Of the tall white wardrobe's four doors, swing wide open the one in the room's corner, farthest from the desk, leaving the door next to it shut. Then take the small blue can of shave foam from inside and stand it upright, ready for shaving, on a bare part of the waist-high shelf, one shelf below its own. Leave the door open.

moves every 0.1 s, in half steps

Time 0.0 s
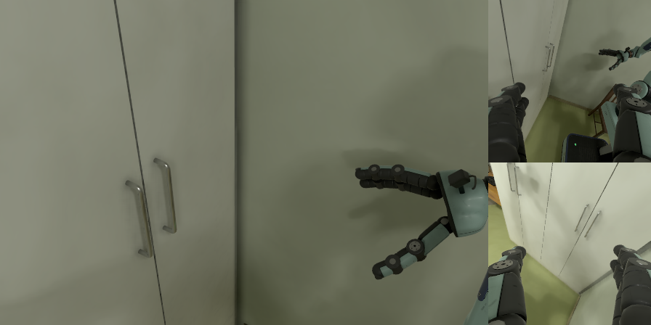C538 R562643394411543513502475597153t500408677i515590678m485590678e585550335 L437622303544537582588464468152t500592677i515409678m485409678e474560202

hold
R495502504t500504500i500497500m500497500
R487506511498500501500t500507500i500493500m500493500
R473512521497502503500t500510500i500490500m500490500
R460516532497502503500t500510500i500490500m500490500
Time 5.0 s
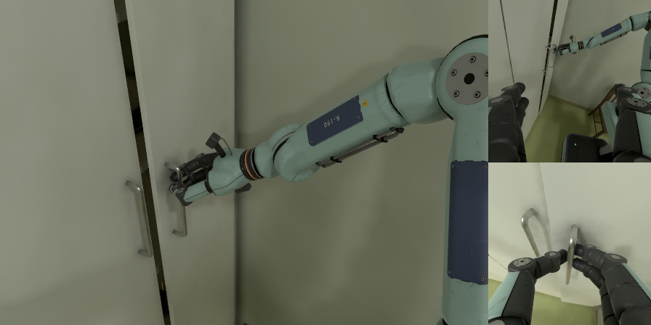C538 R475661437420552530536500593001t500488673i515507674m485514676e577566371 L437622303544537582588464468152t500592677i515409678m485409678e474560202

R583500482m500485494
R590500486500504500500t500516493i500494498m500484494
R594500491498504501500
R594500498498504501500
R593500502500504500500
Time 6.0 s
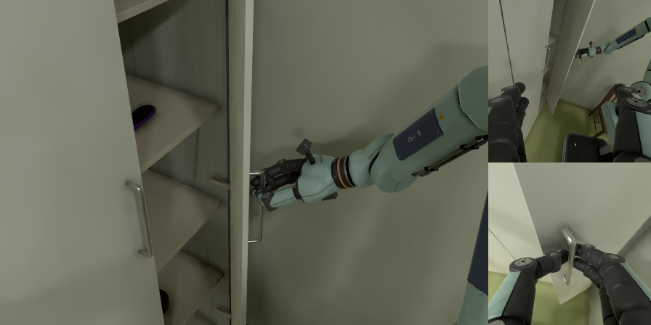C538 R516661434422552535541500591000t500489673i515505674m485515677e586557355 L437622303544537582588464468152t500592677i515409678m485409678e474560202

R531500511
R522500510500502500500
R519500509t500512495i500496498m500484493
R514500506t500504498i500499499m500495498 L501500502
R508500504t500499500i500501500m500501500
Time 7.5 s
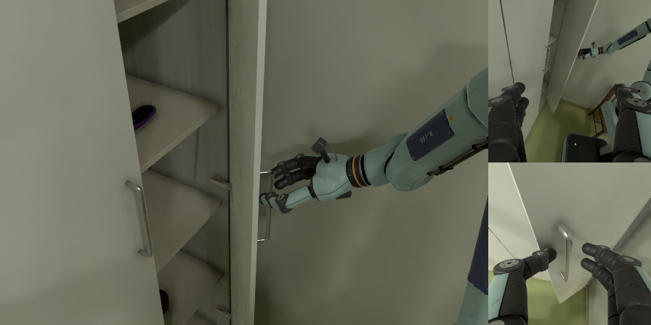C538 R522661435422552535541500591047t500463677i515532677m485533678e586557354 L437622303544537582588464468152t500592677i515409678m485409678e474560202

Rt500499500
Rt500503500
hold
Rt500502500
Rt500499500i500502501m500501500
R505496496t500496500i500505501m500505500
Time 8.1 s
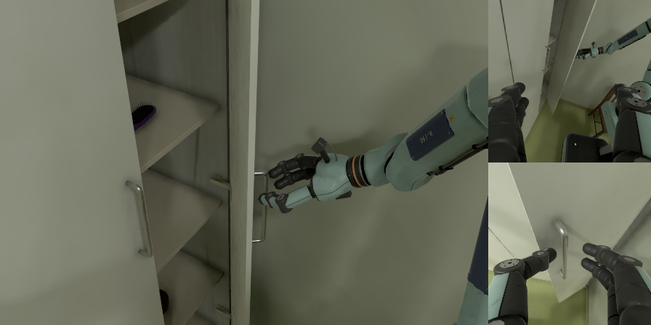C538 R522661435422552535541500591046t500465677i515533678m485533678e586557354 L437622303544537582588464468152t500592677i515409678m485409678e474560202

R512492492t500492500i500509500m500508500
R521482481t500490500i500511500m500511500
R526472471499500498500t500489500i500511500m500511500
R524458450499502496500t500491500i500509500m500509500
R516448430500502494500t500495500e479466400
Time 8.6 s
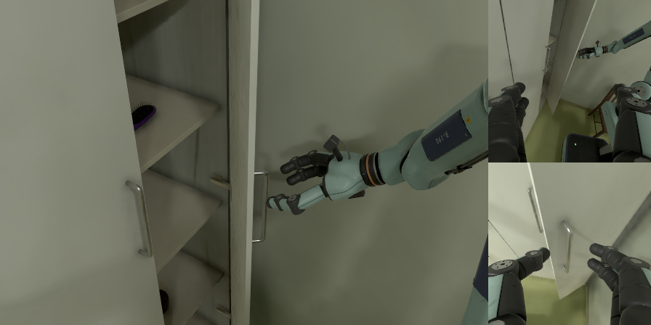C538 R527656431423553536542500591071t500453677i515545678m485545678e585553344 L437622303544537582588464468152t500592677i515409678m485409678e474560202

R499446416500502494500e471466381
R481450412500502494500
R461452416500502494500
R448452420502504493500
R432452431503506495500e462500380
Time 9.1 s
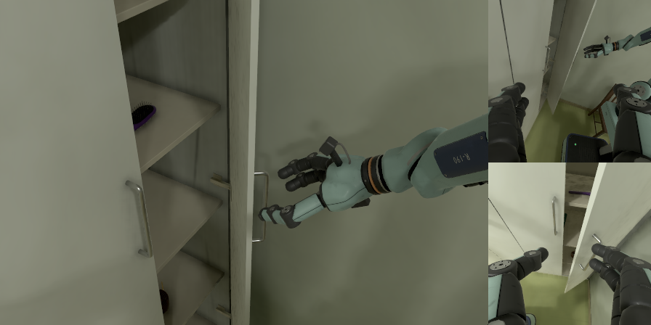C538 R521642407428557539545496589077t500450677i515549678m485549678e578547310 L437622303544537582588464468152t500592677i515409678m485409678e474560202

R416454447505508496500
R407460473506510500500
R405464497509512503500e466506458 L501500502
R411468516510514505500e459504484
R418472526512516505500
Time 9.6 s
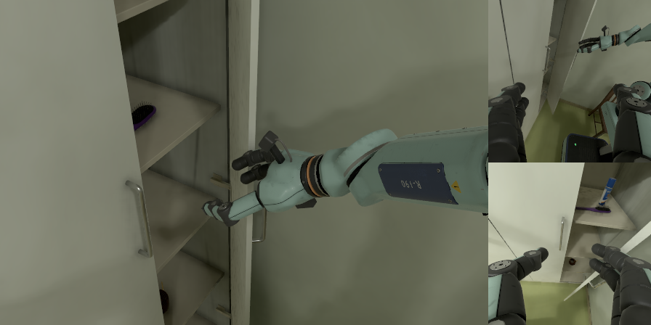C538 R498631402433554551555490583077t500450677i515549678m485549678e567548293 L437622303544537582588464468152t500592677i515409678m485409678e474560202

R427474534513518507500
R431476541513520507500
R435474548514522506500
R439470553517524507500
R447468559519526507500
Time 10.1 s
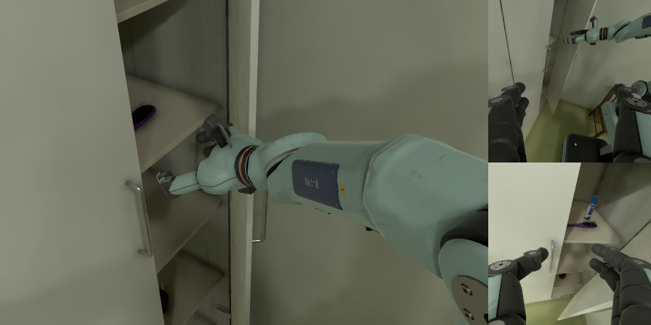C538 R482625411441546566568484571077t500450677i515549678m485549678e544553290 L437622303544537582588464469152t500592677i515409678m485409678e474560202

R458466568520530504500
R475464575520532504500
R501460577518530503500
R528456575515528502500
R548458567513522500500
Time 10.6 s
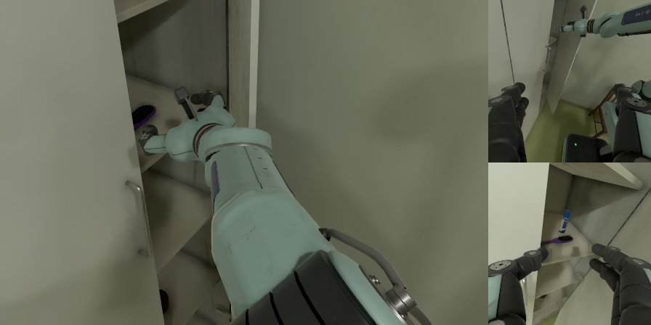C538 R477615432462531587586476546077t500449677i515549678m485549678e516567287 L437622303544537582588464469152t500592677i515409678m485409678e474560202

R557464553508518500500
R560468544506514500500
R560470538504510501500e510486526
R569472539502508499500m500503499
R568476537
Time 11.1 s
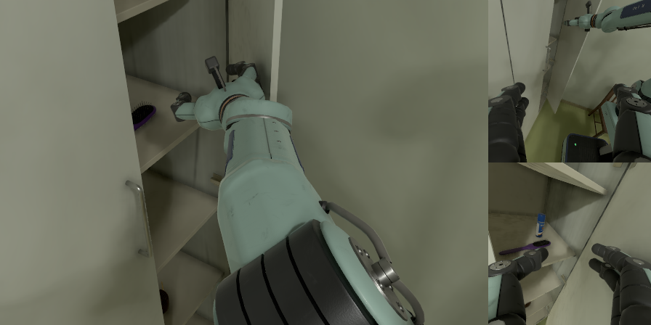C538 R493607444473527592590474534077t500449677i515549678m485548678e516565294 L437622303544537582588464468152t500592677i515409678m485409678e474560202

R567478533501502502500
R564478530
R562478529499500503500
R558480530497496503500
R554482531495492506500
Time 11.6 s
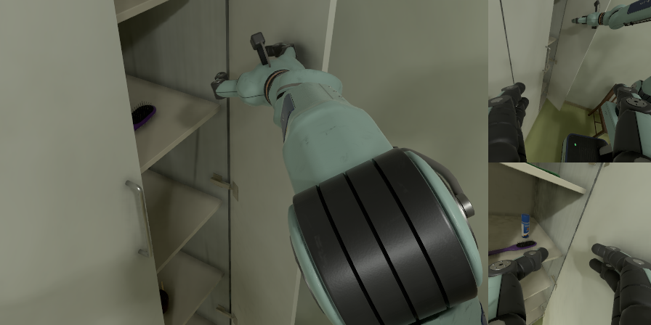C538 R508601451473528592591476534077t500449677i515549678m485549678e528557303 L437622303544537582588464468152t500592677i515409678m485409678e474560202

R548486533494488508500m500501501
R537494537495486510500
R527498540495484510500e596474564
R515502541495484510500e588482567
R511506543497486509500e574490567
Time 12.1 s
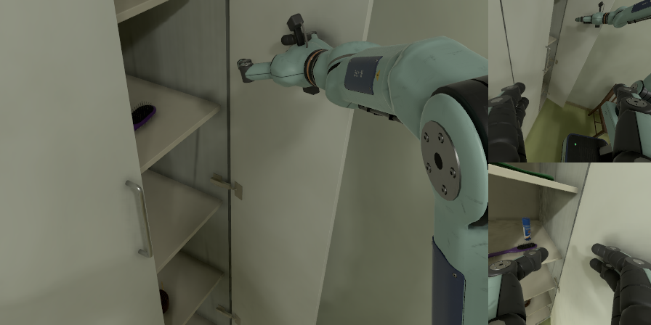C538 R518599462459530586587486547078t500449677i515549678m485550679e553549318 L437622303544537582588464468152t500592677i515409678m485409678e474560202

R504506541499488509500e558498564
R496506539499486509500e553502561
R492506536500486508500e550506560
R488508535500486508500
R477508534500484508500
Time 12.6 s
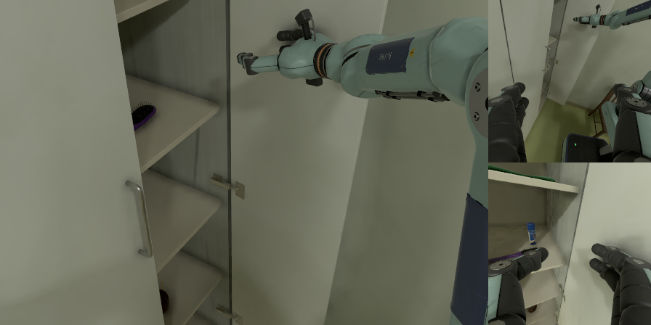C538 R517601472446527580582493557078t500449677i515549678m485550679e568549335 L437622303544537582588464468152t500592677i515409678m485409678e474560202

R464508532501482510500m500500499
R447508525502480512500
R432504517502480512500
R424500511501480510500
R427498508502482508500
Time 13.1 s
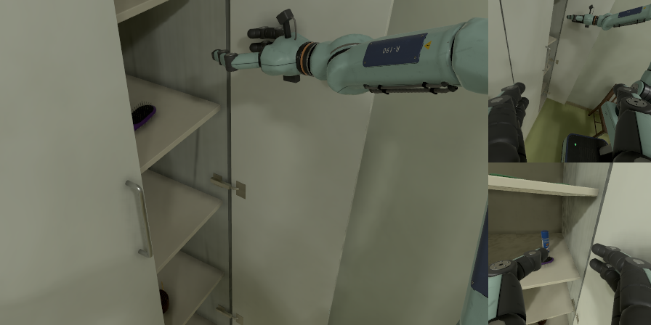C538 R502603478431520569571499571078t500449677i515549678m485549678e586557355 L437622303544537582588464468152t500592677i515409678m485409678e474560202

R447498504502488506500
R467498502501494504500
R485496500
R496500499501498502500
R500500500
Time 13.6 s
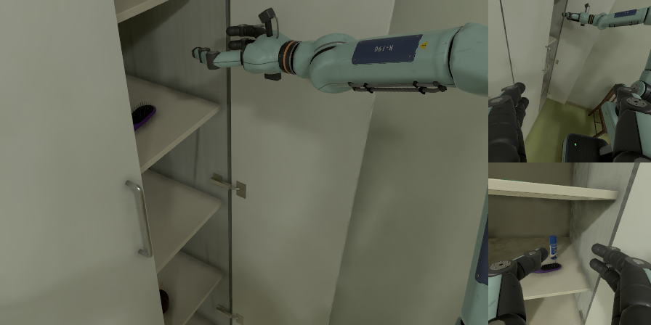C538 R493602479426517565566500575078t500449677i515549678m485550678e590562362 L437622303544537582588464468152t500592677i515409678m485409678e474560202

hold
hold
R488504502499500498500
R475512508e510520526
R457520516497500497500
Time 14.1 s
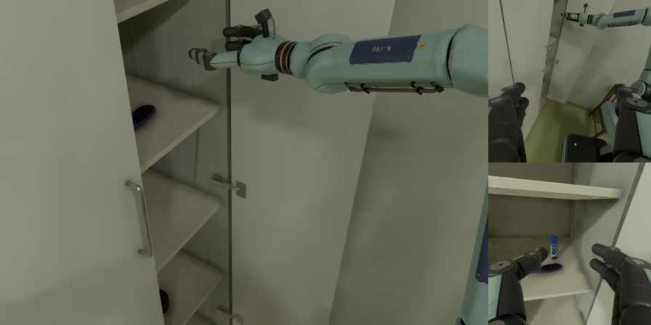C538 R492603479426518565566500575078t500449677i515549678m485550678e591564365 L437622303544537582588464468152t500592677i515409678m485409678e474560202

R440526523494498494500
R428530523493498492500
R426532523493500492500
R421530523493500492500
R420532525493498490500
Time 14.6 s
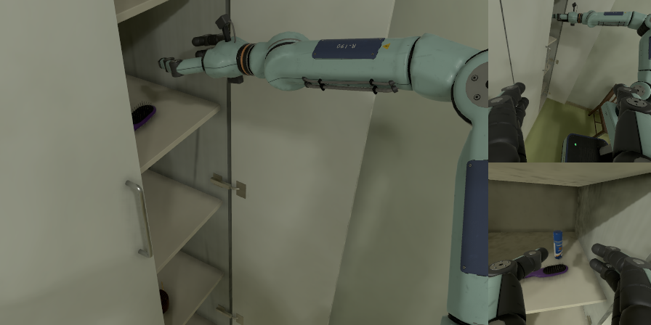C538 R472611486427526563565500576078t500449677i515549678m485550678e585575380 L437622303544537582588464469152t500592677i515409678m485409678e474560202

R417536528493500490500e445554559
R415538531493500492500e427548548
R413534523494500494500e422546539
R424534520496502493500e429546533
R441528519496504495500e440536521
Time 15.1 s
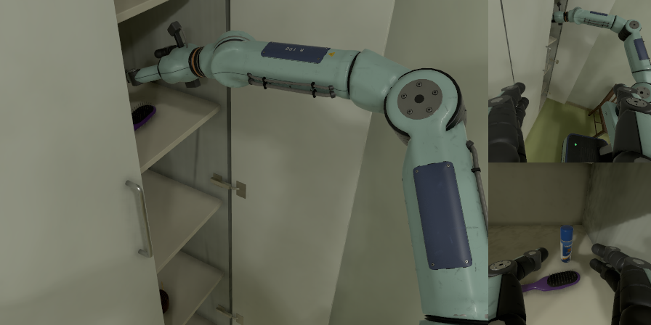C538 R450622492429536560564500576078t500449677i515549678m485550678e568590394 L437622303544537582588464469152t500592677i515409678m485409678e474560201

R460518513e456522512
R477510505e475512506
Re488504502
R499500503
R500498500
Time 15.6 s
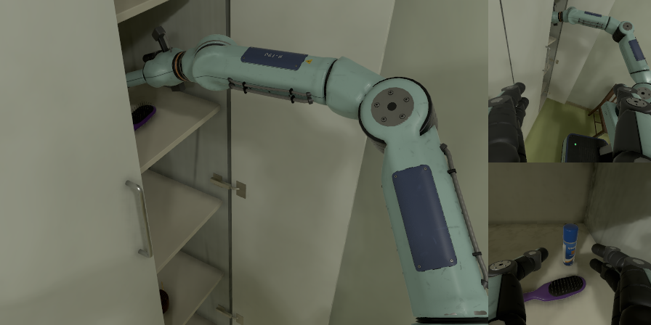C538 R445625494430538561566500575078t500449677i515549678m485550678e562594396 L437622303544537582588464468152t500592677i515409678m485409678e474560202

hold
R497502503t500503500i500497500m500497500
R489510512t500506500i500494500m500494500
R476522522499502498500t500509500i500491500m500491500
R462532533499504498500t500510500i500490500m500489500
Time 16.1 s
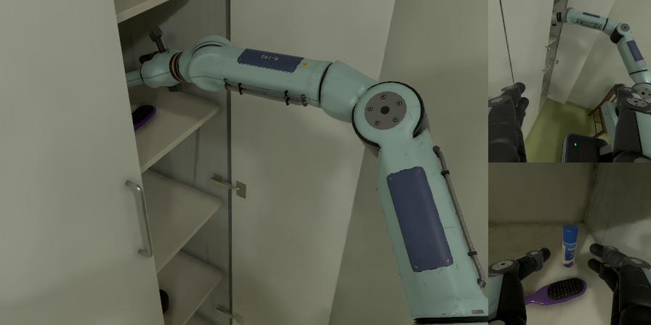C538 R442627497430538561566500575067t500455677i515544678m485544678e559597398 L437622303544537582588464468152t500592677i515409678m485409678e474560202

R456536539500506500500t500504500i500497500m500497500
R460534538
R466526532500504500500t500502500i500498500m500498500
R474520525t500505499i500496499
R480514517t500510498i500492499m500492499
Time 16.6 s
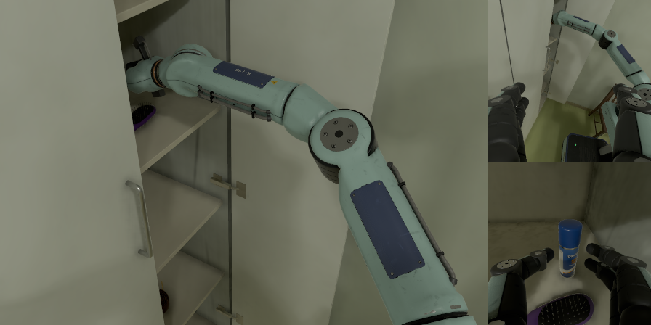C538 R432635505432539563568500573055t500461676i515538678m485539678e545612402 L437622303544537582588464469152t500592677i515409678m485409678e474560201

R486510515503502501500t500501500i500499500m500499500
R489506512t500502501i500497501m500497501
R494504506500502500500t500503501i500496501m500496501
hold
Rt500499500i500494500m500495500
